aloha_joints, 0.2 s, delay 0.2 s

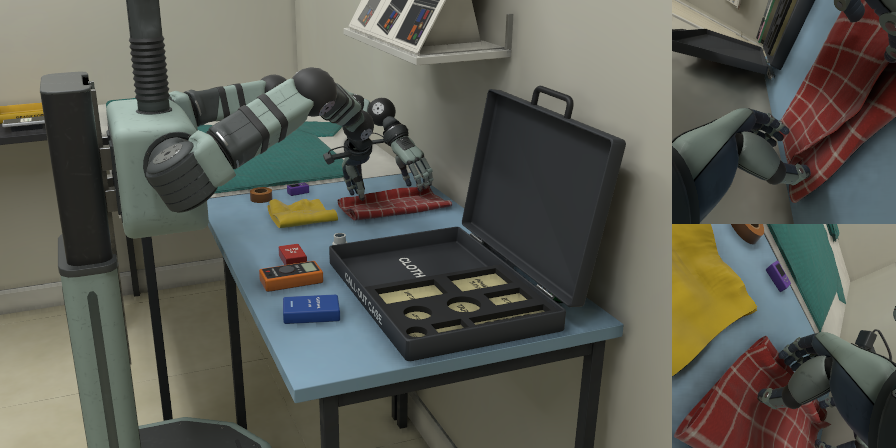R joints 117 -11 50 71 19 -27 -78, 520 145 839, 17 -13 -98, 3 99 -12, 49, tips 13 8 105, 18 70 105, 3 70 105, -11 70 102. L joints 100 15 13 34 -48 -47 -59, 674 156 837, 25 -9 -96, -12 98 -13, 50, tips 13 -8 105, 18 -70 105, 3 -70 105, -11 -70 102. Torso joints 612. Base. Camera -75 -1584 1484, 28 89 -37, 95 -31 -2
[1.746, 0.261, 0.219, 0.589, -0.835, -0.818, -1.035, 0.62, 0.013, -0.008, 0.105, 0.018, -0.070, 0.105, 0.003, -0.070, 0.105, -0.011, -0.070, 0.102, 2.040, -0.187, 0.869, 1.237, 0.334, -0.464, -1.364, 0.61, 0.013, 0.008, 0.105, 0.018, 0.070, 0.105, 0.003, 0.070, 0.105, -0.011, 0.070, 0.102, 0.612, 0.000, 0.000, 0.000]

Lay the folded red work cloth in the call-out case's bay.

[1.750, 0.259, 0.213, 0.588, -0.834, -0.823, -1.035, 0.61, 0.013, -0.008, 0.105, 0.018, -0.071, 0.105, 0.003, -0.070, 0.105, -0.010, -0.071, 0.102, 2.035, -0.182, 0.873, 1.237, 0.326, -0.462, -1.363, 0.61, 0.013, 0.009, 0.104, 0.018, 0.070, 0.105, 0.003, 0.070, 0.105, -0.011, 0.070, 0.102, 0.612, 0.000, 0.000, 0.000]
